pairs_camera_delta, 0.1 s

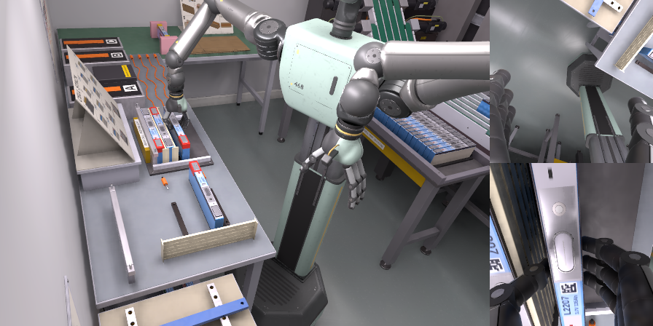R -306 -167 1675, -9 78 62, 91 -18 37, 26, tips 0 -27 144, 23 17 148, 0 17 147, -23 17 147. L 207 48 905, -12 78 62, -75 -48 46, 126, tips 0 76 145, 23 -74 147, 0 -74 147, -23 -74 147. Base. Camera 1039, 12 -78 -62

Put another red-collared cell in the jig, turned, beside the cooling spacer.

R: position x=+2 y=-1 z=-1 rotation rx=-0.3 ry=-0.4 rz=+0.4 grip=+1 thumb thumb_x=+0 thumb_y=-1 thumb_z=+0 index index_x=+0 index_y=+1 index_z=+0 middle middle_x=+0 middle_y=+1 middle_z=+0 ring ring_x=+0 ring_y=+1 ring_z=+0 | L: position x=+1 y=+0 z=+0 | base forward=+0 left=+0 turn_left=+0.0
